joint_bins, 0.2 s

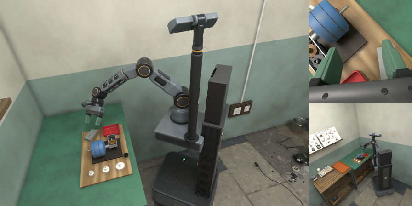R joints -26 39 85 56 54 75, 517 362 164, -8 71 -70, 99 11 1, 64. Torso joints 488. Base. Camera -269 1034 931, 38 -74 -56, -91 -42 -6

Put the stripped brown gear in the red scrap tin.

117 109 160 137 115 120 175 128 128 128 128
